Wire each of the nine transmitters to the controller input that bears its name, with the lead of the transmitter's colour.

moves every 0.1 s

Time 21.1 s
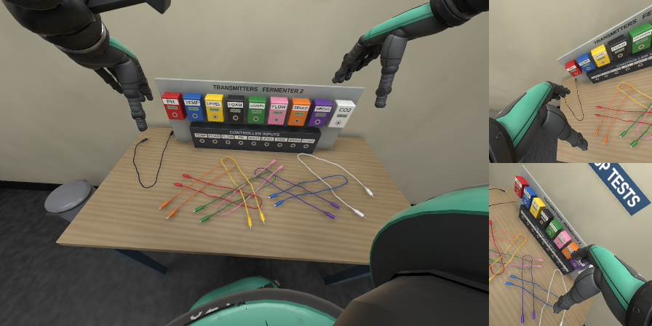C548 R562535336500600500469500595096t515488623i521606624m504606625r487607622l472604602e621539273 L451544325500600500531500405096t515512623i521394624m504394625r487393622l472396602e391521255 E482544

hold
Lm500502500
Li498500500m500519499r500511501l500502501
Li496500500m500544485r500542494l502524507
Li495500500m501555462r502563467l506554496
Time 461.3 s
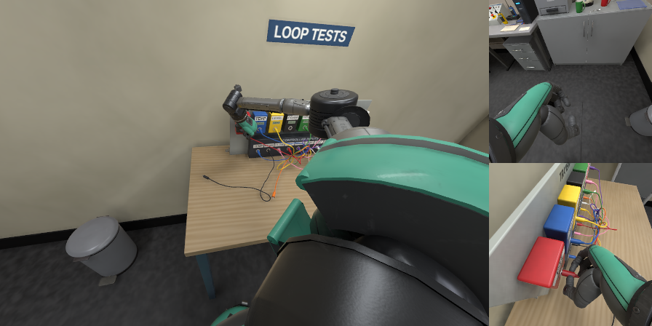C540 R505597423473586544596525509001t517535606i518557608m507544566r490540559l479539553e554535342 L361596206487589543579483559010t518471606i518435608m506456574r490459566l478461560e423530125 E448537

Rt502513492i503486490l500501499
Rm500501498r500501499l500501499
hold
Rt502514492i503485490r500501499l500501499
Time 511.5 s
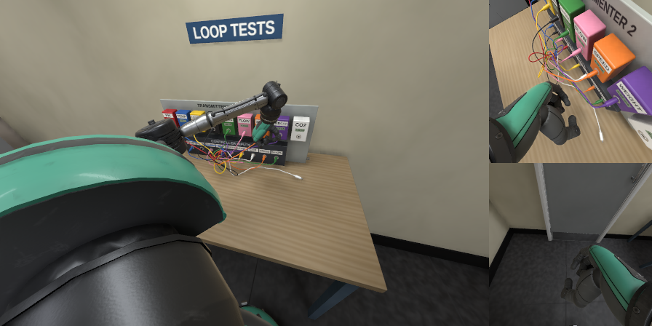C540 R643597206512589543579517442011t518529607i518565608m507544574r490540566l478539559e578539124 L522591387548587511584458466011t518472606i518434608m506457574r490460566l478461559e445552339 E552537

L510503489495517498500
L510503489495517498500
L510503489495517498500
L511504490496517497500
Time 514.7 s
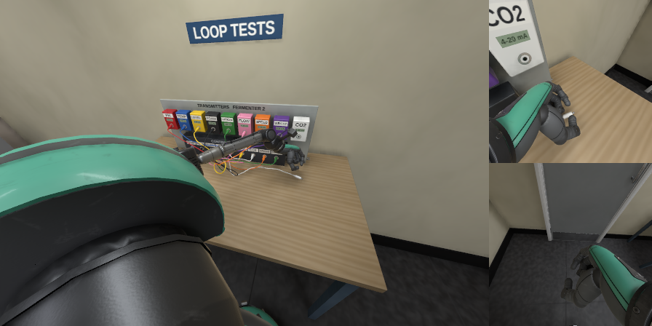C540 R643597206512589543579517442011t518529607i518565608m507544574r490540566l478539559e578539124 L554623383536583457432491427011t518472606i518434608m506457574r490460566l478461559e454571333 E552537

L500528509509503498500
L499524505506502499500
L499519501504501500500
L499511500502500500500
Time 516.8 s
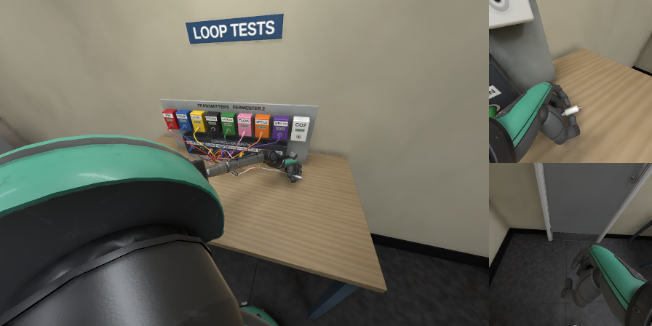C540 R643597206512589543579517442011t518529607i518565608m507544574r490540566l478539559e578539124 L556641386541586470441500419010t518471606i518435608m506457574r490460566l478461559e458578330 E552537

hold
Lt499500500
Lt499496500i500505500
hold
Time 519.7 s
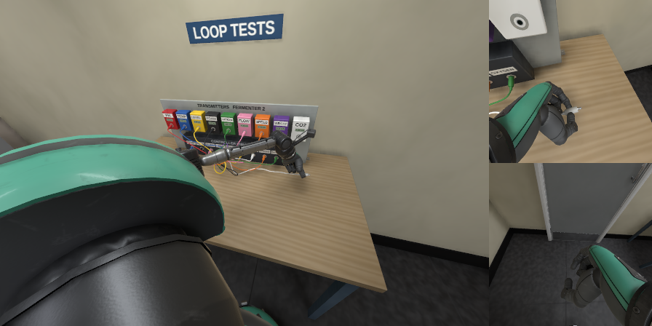C540 R643597206512589543579517442011t518529607i518565608m507544574r490540566l478539559e578539124 L556625371540579453479458412001t517465605i519444608m507455562r490457556l478459551e455571334 E552537

L498487493487486503500
L497488494488485502500t501493497
L497488495489485501500e497495503
L497488495489485501500
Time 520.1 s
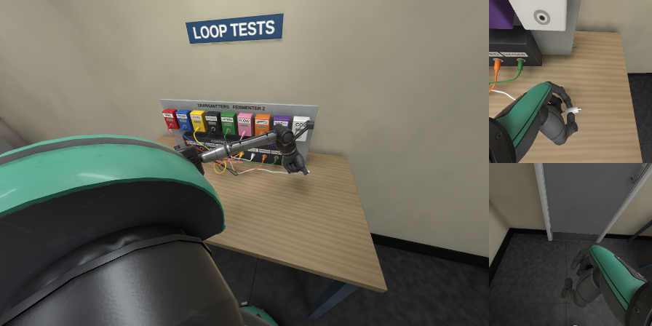C540 R643597206512589543579517442011t518529607i518565608m507544574r490540566l478539559e578539124 L555619369549572450499443418001t517465606i520443608m507455562r490457556l478458551e455570334 E552537

L497487496490484500500
L497487497491483500500t501492497i500509496
L496488498492483500500
L496488498494482499500
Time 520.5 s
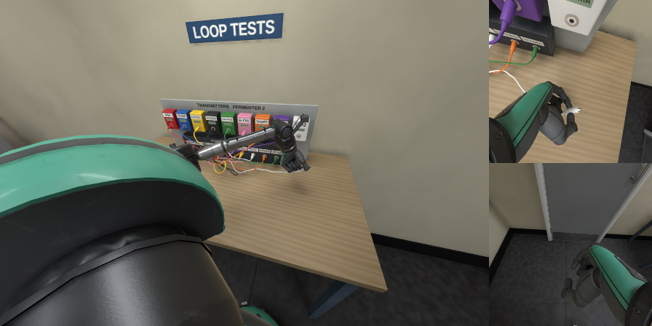C540 R643596206512589543579517442011t518529607i518565608m507544574r490540566l478539559e578539124 L554613368562565455520432430001t516465606i519444609m507455562r490457556l478458551e452568335 E552537

L496488499496482499500
L496487500497481500500
L496487501498481501500
L497488501499481502500
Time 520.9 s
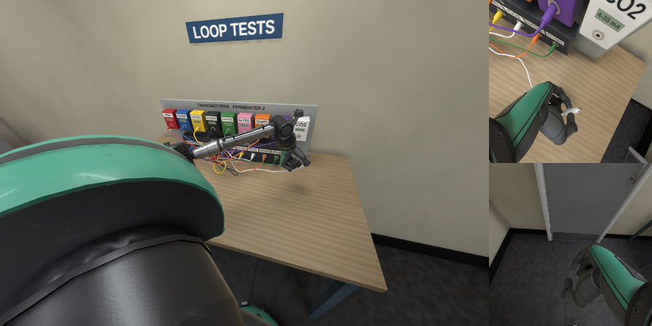C540 R643596206512589543579517442011t518529607i518565608m507544574r490540566l478539559e578539124 L553608368572563472539430440001t516465606i519444609m507455562r490457556l478458551e449567335 E552537

L497488502500481502500
L497487504502481503500
L497487505503482504500
L498488506503482505500
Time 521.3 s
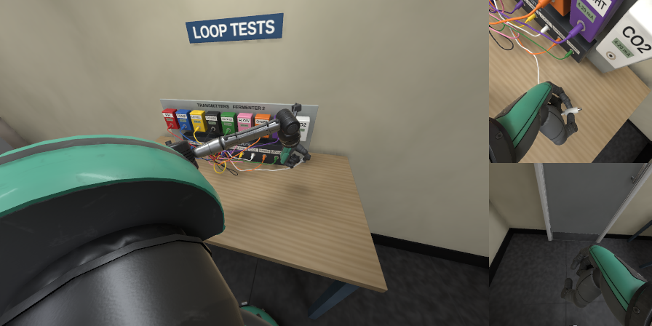C540 R643596206512589543579517442011t518529607i518565608m507544574r490540566l478539559e578539124 L552602371574567494557434451001t516465606i519444609m507455562r490457556l478458551e451566335 E552537

L499490507503482506500
L499490509503482507500
L499490511503483508500t502490495i501510494
L500490514502483509500
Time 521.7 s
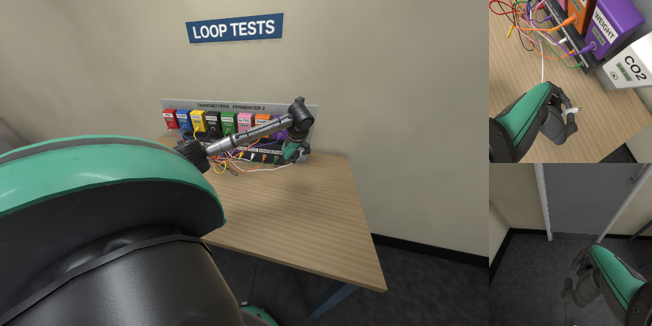C540 R643596206512589543579517442011t518529607i518565608m507544574r490540566l478539559e578539124 L551599375567573513572441463001t516465606i518444608m507455562r490457556l478458551e459567336 E552537

L500491515502484508500t502491496i502509495
L501493515502486507500
L501496516501490505500
L501497517501495503500e513493502
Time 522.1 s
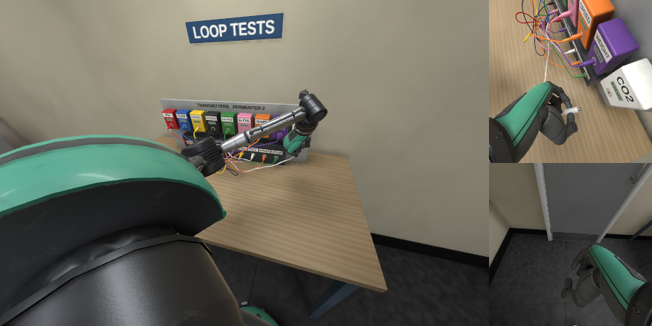C540 R643596206512589543579517442011t518529607i518565608m507544574r490540566l478539559e578539124 L551596382555579527583449477001t516465606i519444609m507455562r490457556l478458551e469566337 E552537

L500498514500498501500
L500499507
L500500501500500500500
hold
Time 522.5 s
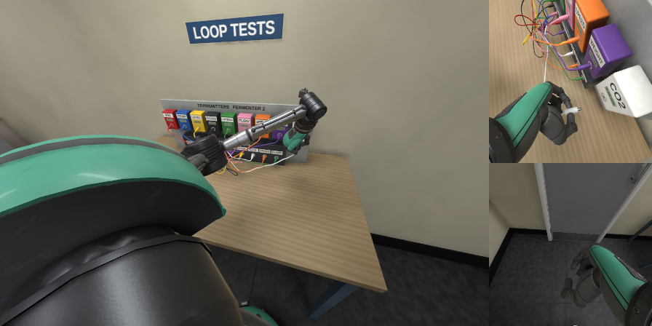C540 R643597206512589543579517442011t518529607i518565608m507544574r490540566l478539559e578539124 L551596386554580528584450479001t516465606i519444609m507455562r490457556l478458551e471565338 E552537

hold
L500500500
hold
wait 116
L502501507500495501500
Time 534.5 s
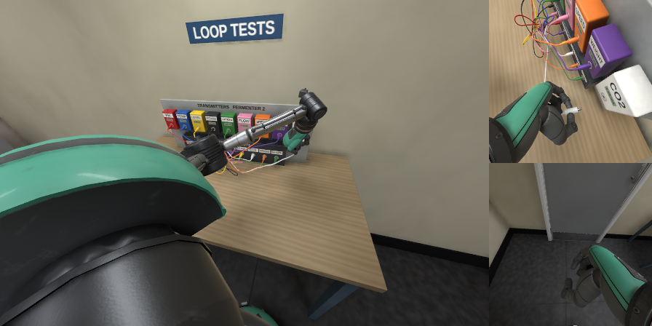C540 R643597206512589543579517442011t518529607i518565608m507544574r490540566l478539559e578539124 L551596387554580528584450479001t516465606i519444609m507455562r490457556l478458551e471565338 E552537

L504502514500490501500
L506503519500488501500
L506504520500488501500
L504503517t502490496i501510494
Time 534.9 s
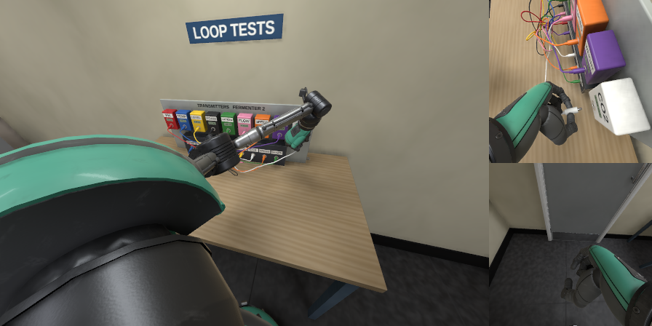C540 R643597206512589543579517442011t518529607i518565608m507544574r490540566l478539559e578539124 L553598395547581536587452493001t516465606i519444609m507455562r490457556l478458551e479563337 E552537

L502502512500497500500t503488495i502512493
Lt502489495i502511494
L500499502t502491496i502509495
L500499500
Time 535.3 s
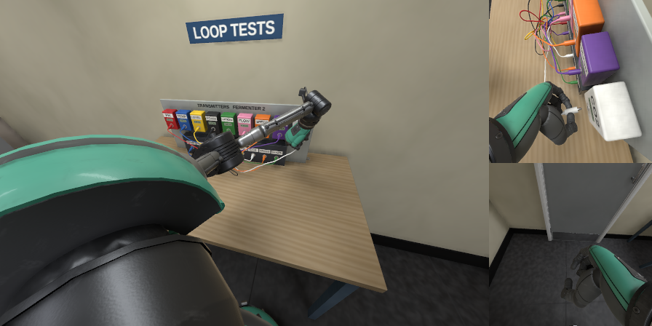C540 R643597206512589543579517442011t518529607i518565608m507544574r490540566l478539559e578539124 L553598397547580537587452494001t516465606i519444609m507455562r490457556l478458551e482562337 E552537

hold
hold
hold
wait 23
L501500502501500501500
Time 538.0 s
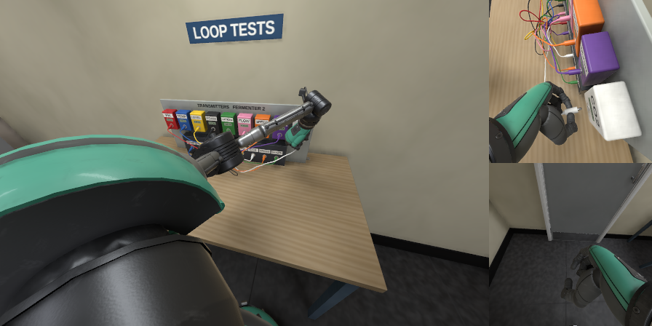C540 R643597206512589543579517442011t518529607i518565608m507544574r490540566l478539559e578539124 L553598397547580537587452494001t516465606i519444609m507455562r490457556l478458551e482563337 E552537

L501500505501501502500
L502500506
L502500506500500501500
L502500505
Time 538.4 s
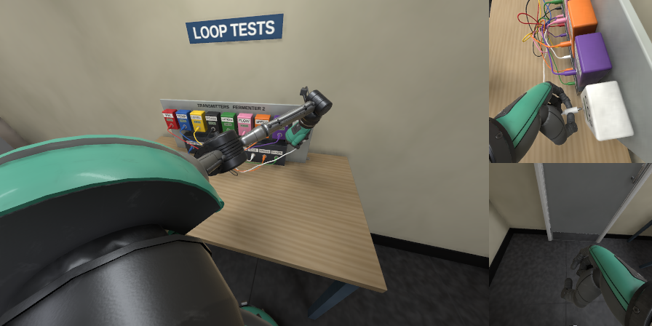C540 R643597206512589543579517442011t518529607i518565608m507544574r490540566l478539559e578539124 L554598400545581537588454493001t516465606i519444609m507455562r490457556l478458551e484561337 E552537

L502500505
L501500505
L501500505
L501500504i501510494
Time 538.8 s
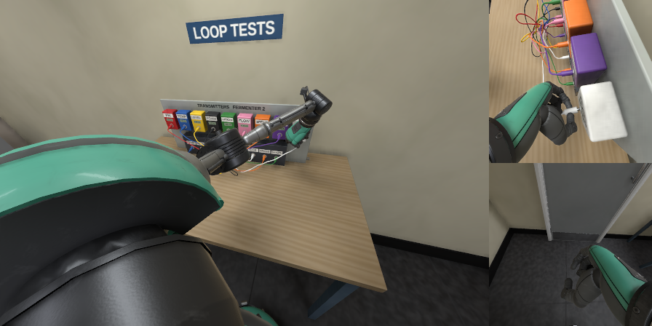C540 R643597206512589543579517442011t518529607i518565608m507544574r490540566l478539559e578539125 L555599401545581537589454494001t516465606i519444609m507455562r490457556l478458551e486561337 E552537

Lt503489495i502512493
Lt503487494i503513492
Lt503485493i503515491
L500499502t504483491i504517489
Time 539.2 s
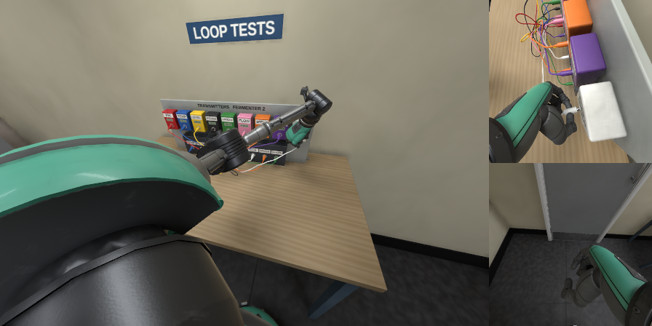C540 R643597206512589543579517442011t518529607i518565608m507544574r490540566l478539559e578539125 L555599402545581537588454493000t515464606i519444608m507455562r490457556l478458551e487560337 E552537

L500498503502499500500t504483490i504518488
L499496504503499500500
L499495505503499500500
L499495507
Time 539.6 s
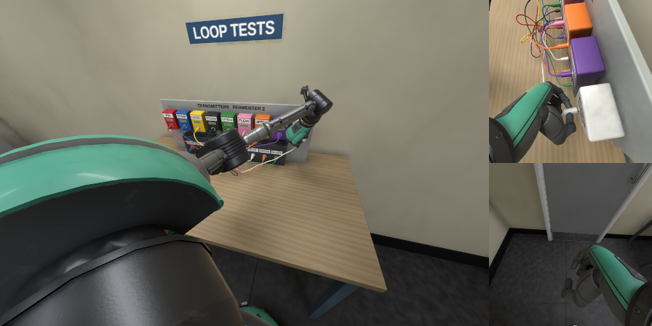C540 R643597206512589543579517442011t518529607i518565608m507544574r490540566l478539559e578539125 L554598402544580540589454493000t514464606i518444608m507455562r490457556l478458551e486561337 E552537

L500495507
L501496506
L501495506
L501495506
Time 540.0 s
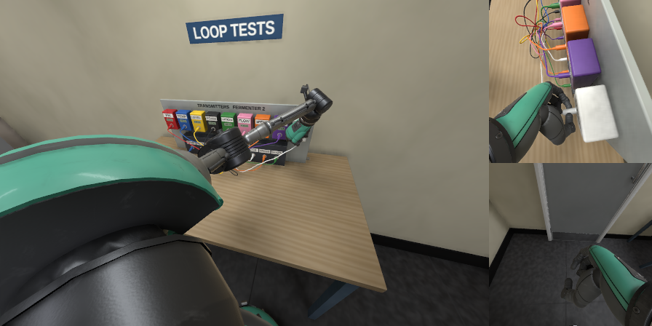C540 R643597206512589543579517442011t518529607i518565608m507544574r490540566l478539559e578539125 L555597404544580540589455493000t513464606i518444608m507455562r490457556l478458551e487560337 E552537

hold
L501496505
hold
L501496505
Lt507484491i504517489
L500498501t506488494i503514492
L500499498t506490495i503512493
L500500497t505492496i502510494
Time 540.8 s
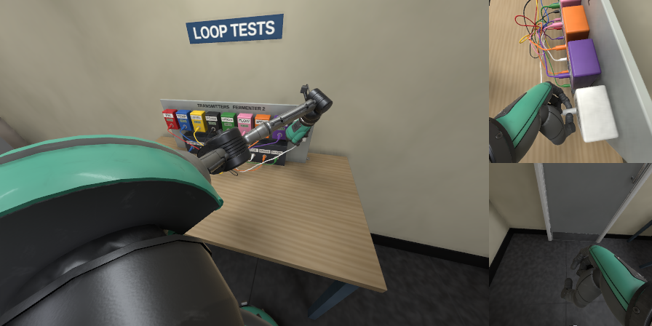C540 R643597206512589543579517442011t518529607i518565608m507544574r490540566l478539559e578539124 L555597404544580540589454493000t514464606i518444609m507455562r490457556l478458551e487560337 E552537

L499499496t505493496i502509495
L499499495t504494498i502507497
L499499494t503495498i501506497m500500501l501501501
Lr500500501
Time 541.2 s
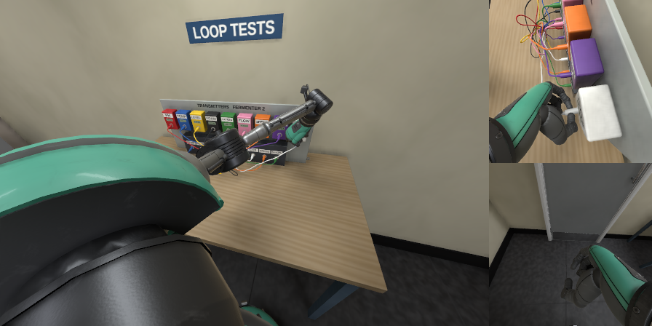C540 R643597206512589543579517442011t518529607i518565608m507544574r490540566l478539559e578538124 L554597402545580540589454493001t517466607i519444609m507455562r490457556l478458551e486561336 E552537

Lm500500502
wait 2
Lt500495497i501504497m500501501r500501501l500500501
Lt500499498i500499498m500502504r500500503l500500503
Lt500503499i500494499m500503506r500501505l500501503
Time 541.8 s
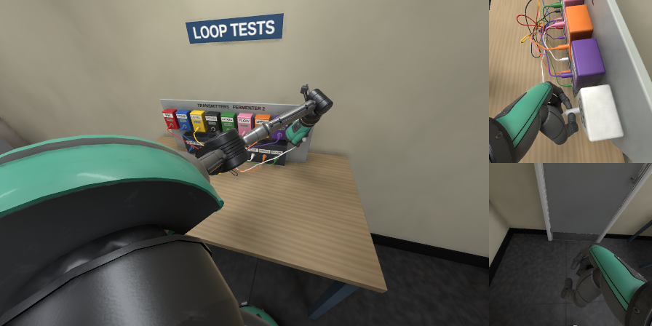C540 R643597206512589543579517442011t518529607i518565608m507544574r490540566l478539559e578539124 L554597402545580540589454493001t518466607i518444609m507456565r490458558l478459552e486561336 E552537

Lt500505501i499492499m500500507r500503505l501502506
L499500499t500505501i499493500r500502504
Lt500503500m500499504r500501503
Lt500501499i500499500r500500502l500500502
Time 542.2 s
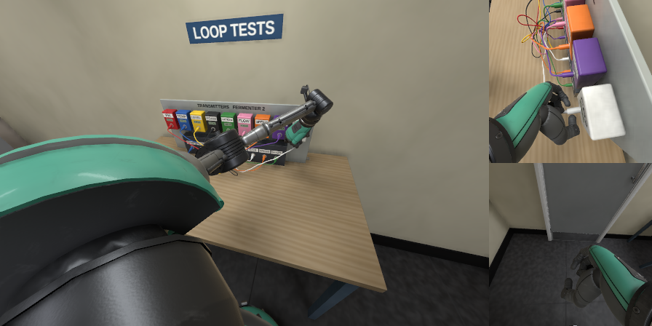C540 R643597206512589543579517442011t518529607i518565608m507544574r490540566l478539559e578539124 L554597401545580540589454493010t518471607i517435608m507456573r490460564l479461558e485561337 E552537

Lr500500502
L498496495i500501500
L494490486
L486483478500502500500e475502505
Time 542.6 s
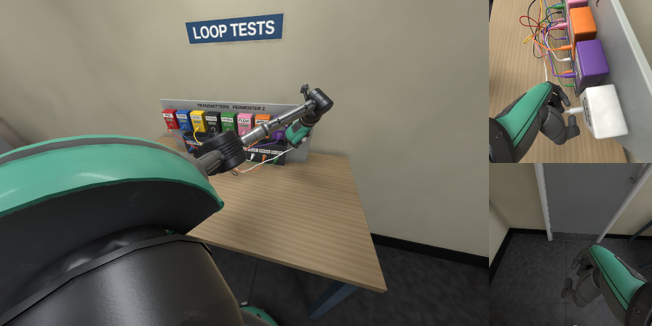C540 R643597206512589543579517442011t518529607i518565608m507544574r490540566l478539559e578539124 L553596399545580540589454493010t518471606i518435608m507457574r490460566l479461560e483562337 E552537

L476477474501506501500e464499507
L469476477501512503500e457497507
L467480485500516504500e456493505
L469486493500518504500
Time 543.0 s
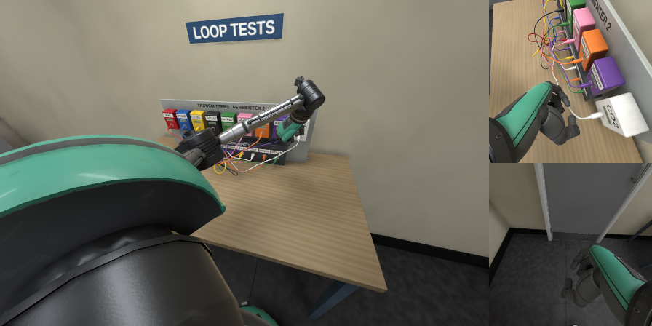C540 R643597206512589543579517442011t518529607i518565608m507544574r490540566l478539559e578539124 L544587390547580536588456482010t518471606i518435608m507457574r490460566l479461560e467560340 E552537

L472489500500519504500
L473494502501520504500
L475496504502520504500
L477498504502519504500
